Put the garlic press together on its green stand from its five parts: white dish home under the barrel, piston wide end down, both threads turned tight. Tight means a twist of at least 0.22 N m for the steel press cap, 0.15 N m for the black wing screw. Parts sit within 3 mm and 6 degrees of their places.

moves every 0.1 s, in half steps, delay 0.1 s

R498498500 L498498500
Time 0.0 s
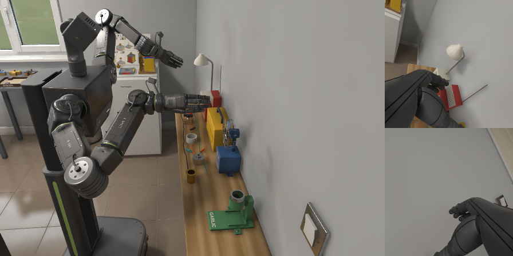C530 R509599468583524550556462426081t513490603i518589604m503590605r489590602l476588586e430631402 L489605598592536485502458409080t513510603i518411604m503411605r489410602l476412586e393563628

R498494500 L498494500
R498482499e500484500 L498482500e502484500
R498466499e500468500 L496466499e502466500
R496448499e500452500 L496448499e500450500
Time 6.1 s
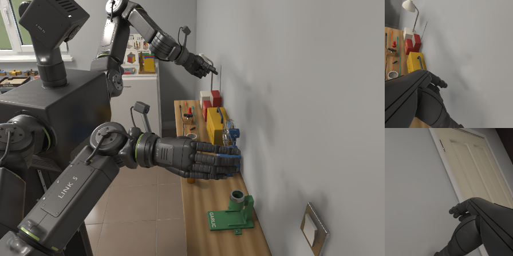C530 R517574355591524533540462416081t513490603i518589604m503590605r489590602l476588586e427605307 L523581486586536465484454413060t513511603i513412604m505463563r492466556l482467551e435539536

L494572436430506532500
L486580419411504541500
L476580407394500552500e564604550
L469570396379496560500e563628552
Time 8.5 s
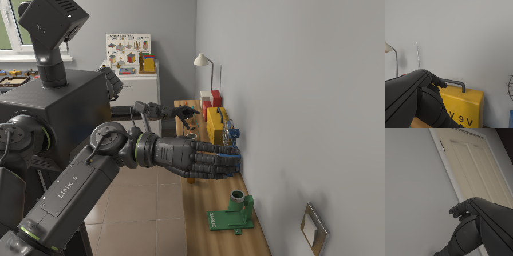C530 R517574355591524533540462416081t513490603i518589604m503590605r489590602l476588586e427605307 L503659539578560482453537420060t513511603i513412604m505463563r492466556l482467550e383640519

L455534524482480511500
L478516512
hold
hold
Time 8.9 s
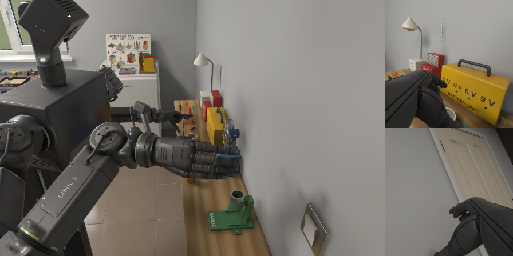C530 R517574355591524533540462416081t513490603i518589604m503590605r489590602l476588586e427605307 L492667545576564484463521409060t513511603i513412604m505463563r492466556l482467550e378639514

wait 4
L498498500
hold
hold
L494512510496498501500t500495501i500505501
L491528523493494504500
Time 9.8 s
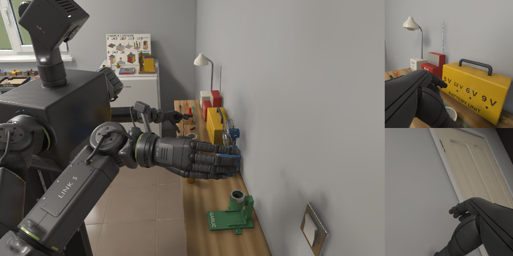C530 R517574355591524533540462416081t513490603i518589604m503590605r489590602l476588586e427605307 L492667545575564484464521409060t513511603i513412604m505463563r492466556l482467550e378639514

L488548540487490505500t500495501i500505501
L481558554482488509500t500494501i500501500
L477552570478486510500t500479502i500515501m500500498r500500498l500500498e509474545
L475538579478484512500t500498500i500497499m500500499r500500499l500500499e510460557
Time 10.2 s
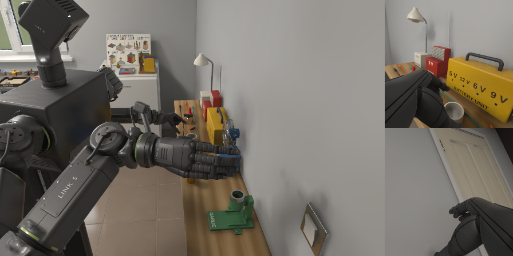C530 R517574355591524533540462416081t513490603i518589604m503590605r489590602l476588586e427605307 L491674550574565483467514407049t513505604i513422607m505463563r492466556l482467550e379639515

L488522567482486509500t500484501i500510501m500500499r500500499l500500499e516466554
L502514549487490507500t500509498i500485497m500500501r500500501l500500501e521482540
L508508525493494504500t500498500i500496499
L507502511t501485499i501511500m500500498r500499498l500500499
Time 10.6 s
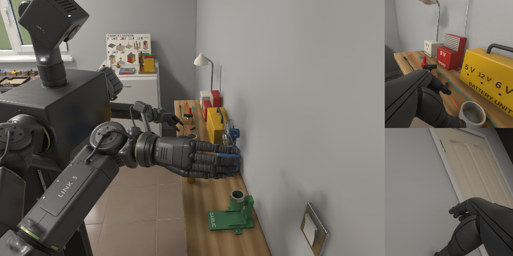C530 R517574356591524533540462416081t513490603i518589604m503590605r489590602l476588586e427605307 L488679561572567481474501403033t513492606i513430608m505463562r492466555l482467549e381633524

Lt500505499i500494498m500500501r500500501l501500500
L498498500500500500500t500511499i500488497m500500501r500500501
Li499483497
hold
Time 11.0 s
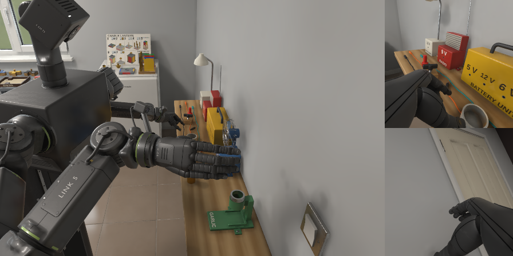C530 R517574356591524533540462416081t513490603i518589604m503590605r489590602l476588586e427605307 L489680563572567481475500403030t513491606i513432608m505463562r492466555l482467549e383633526

hold
L516516490i500496498
L534530481
L548542477
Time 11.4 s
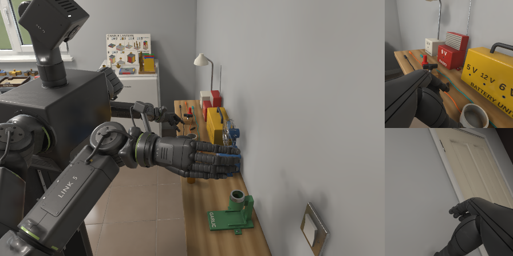C530 R517574356591524533540462416081t513490603i518589604m503590605r489590602l476588586e427605307 L490680563572567481475500403048t513503605i513422607m505463563r492466556l483467550e383634525

L550542479
L544540485i500496498
L536534489
L529528491
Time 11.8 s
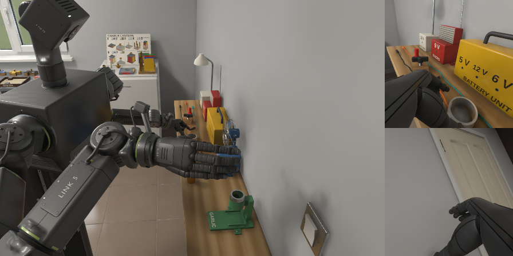C530 R517574356591525533540462416081t513490603i518589604m503590605r489590602l476588586e427605307 L498687559572567481475500403048t513503605i513422607m505463563r492466556l483467550e390643523

L523522492
L515514494
hold
hold
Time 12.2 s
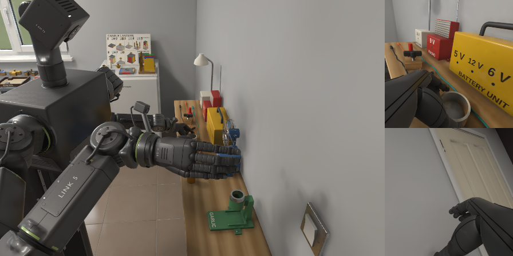C530 R517574356591525533540462416081t513490603i518589604m503590605r489590602l476588586e427605307 L503692558572567481475500403048t513503605i513422607m505463563r492466556l483467550e395647521

hold
Lt500498500i500495499
Lt500496500i500498499
Lt500496500
Lt500496500i500500499
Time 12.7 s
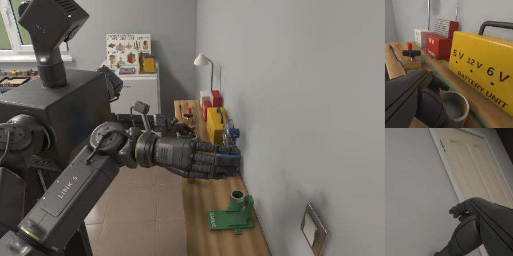C530 R517574355591524533540462416081t513490603i518589604m503590605r489590602l476588586e427605307 L503692558572567481475500403047t513502605i513419606m505463562r492466556l483467550e395647521

Lt500496500i500502499
Lt500496500
Lt500496500i500504500
Li500505500
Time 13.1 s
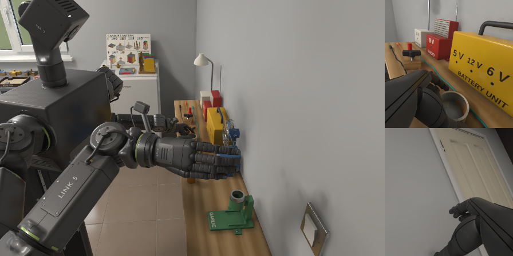C530 R517574355591524533540462416081t513490603i518589604m503590605r489590602l476588586e427605307 L503692558572567481475500403041t513497605i513422605m505463562r492466556l483467550e395647521

Lt500497500i500505500
Lt500502500i500505500
Li500505500
Li500505500
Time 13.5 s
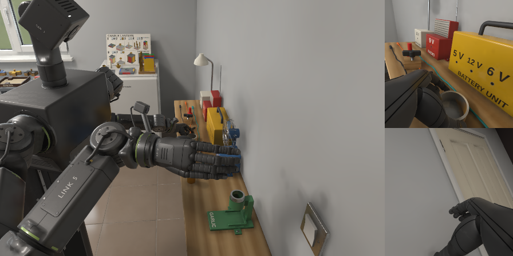C530 R517574355591524533540462416081t513490603i518589604m503590605r489590602l476588586e427605307 L503692558572567481475500403037t513495605i513427605m505463562r492466556l483467550e395647521

Li500505500
Lt500497500i500503500
Lt500492500i500507500m500500498r500500498l500500499
Lt500487500i500511499m500500497l500500498
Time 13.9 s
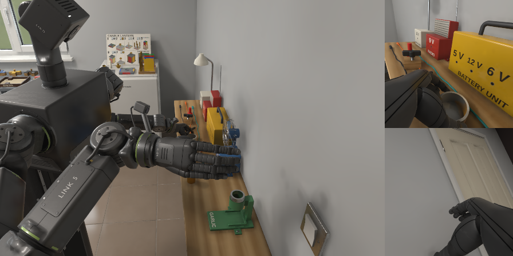C530 R517574356591524533540462416081t513490603i518589604m503590605r489590602l476588586e427605307 L503692558572567481475500403037t513497605i513431605m505463562r492466556l483467550e395647521

L498498500i501511499r500500497
L498484500t500487499i501512498m500500497l501500498
L499468496500502500500m500500497r500500498l501500498
L506446476500504498500r500500498e487480516
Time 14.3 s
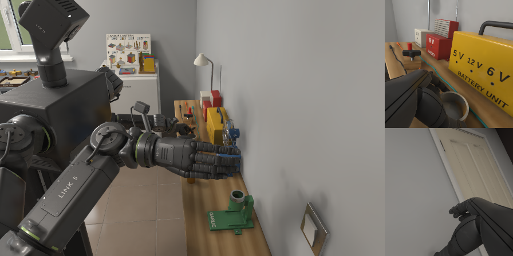C530 R517574356591524533540462416081t513490603i518589604m503590605r489590602l476588586e427605307 L503692558572567481475500403034t513495605i513432605m505463559r492466553l482467548e395647521

L514432449500508498500m500500497r500500498l500500498
L522432418500510500500t501487499i501513498r500500498l500500498
L529440396500512500500
L533454380500512500500m500500498r500500498l500499498
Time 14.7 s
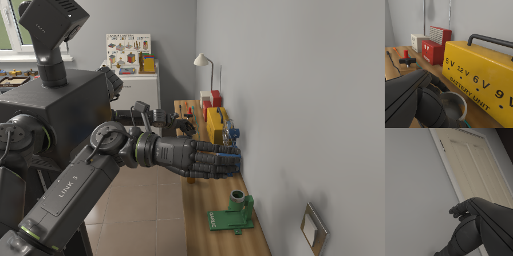C530 R517574356591524533540462416081t513490603i518589604m503590605r489590602l476588586e427605307 L505682551571567479472500404033t513494604i513433605m505463556r492467551l483467545e394645523

L532464374500514498500e519532470
L531472372500514498500e523534469
L529480371500516498500m500499499r500499499l500499499e527534468
L527484371500516500500e530536463
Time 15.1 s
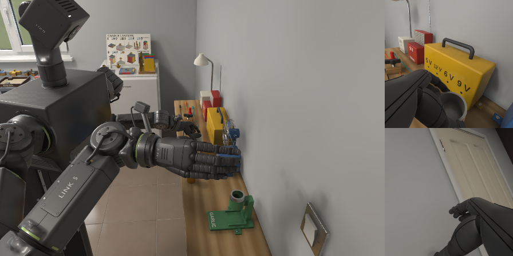C530 R517574355591525533540462416081t513490603i518589604m503590605r489590602l476588586e427605307 L511675530569567474465500406033t513494604i513433605m505463554r492467549l482466544e396650518

L525488370500518500500e533536459
L523492370500518500500e534534454
L520494369500518498500r499499499e533534452
L518496367498518499500e532532448
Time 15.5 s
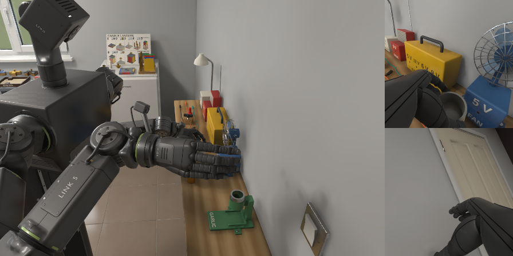C530 R517574355591524533540462416081t513490603i518589604m503590605r489590602l476588586e427605307 L516673507567567468456500410034t513494604i513433605m505462553r492466548l482465543e402657510

L515498366498518500500e536526462
L512502367498518500500e541520473
L510504368500518500500e546516484
L506508370500518500500e547516482
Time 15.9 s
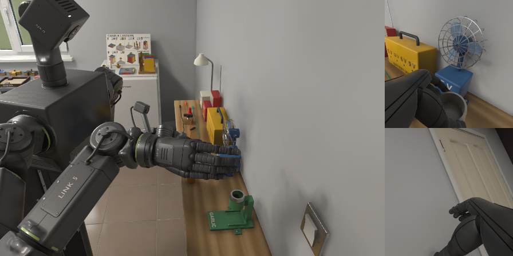C530 R517574355591524533540462416081t513490603i518589604m503590605r489590602l476588586e427605307 L519673484563567461448500415034t513494604i513433605m505462553r491465547l482465543e408662503

L506510369500518500500e551516483
L504512369498516500500e553516474
L503516367498516500500e557514473
L504520369498516500500e558514467
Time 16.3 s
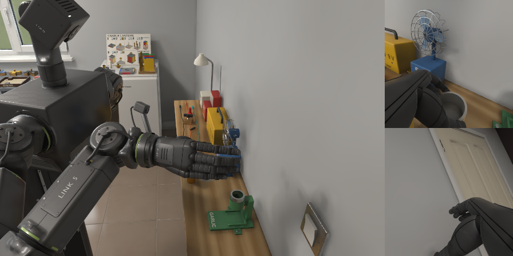C530 R517574355591524533540462416081t513490603i518589604m503590605r489590602l476588586e427605307 L520674461559567456440500420034t513494604i513433605m505462553r491465547l482465543e416665499

L506526370500516500500e555514455
L511534373500514500500e563512455
L517540380500512500500e564508453
L527548404498510500500e573502469
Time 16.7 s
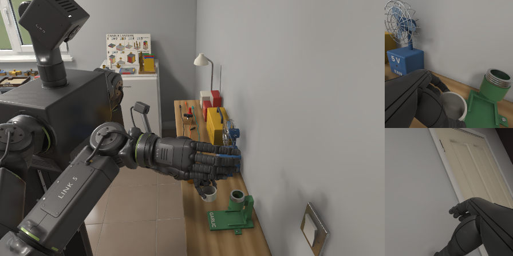C530 R517574355591524533540462416081t513490603i518589604m503590605r489590602l476588586e427605307 L521679438556567451433501425034t513494604i513433605m505462553r491465547l482465543e426667492

L533550434498510500500e565498481
L527538466e546496493
hold
L504508501
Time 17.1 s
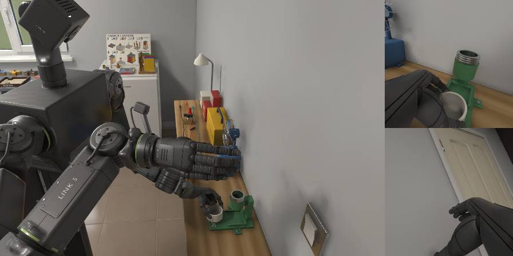C530 R517574355591524533540463416081t513490603i518589604m503590605r489590602l476588586e427605307 L526686424553567448430500429034t513494604i513433605m505462553r491465547l482465543e436667487

hold
hold
hold
hold
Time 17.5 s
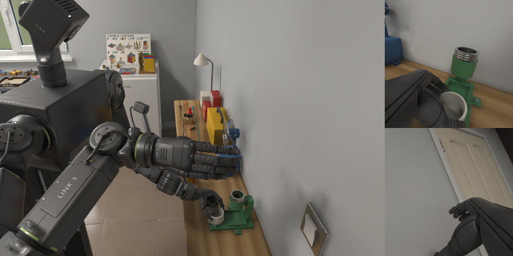C530 R517574355591524533540462416081t513490603i518589604m503590605r489590602l476588586e427605307 L527687424553567447429500429034t513494604i513433605m505462553r491465547l482465543e437667487

hold
L499500504
hold
L499500504
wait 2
L514500505506500507500
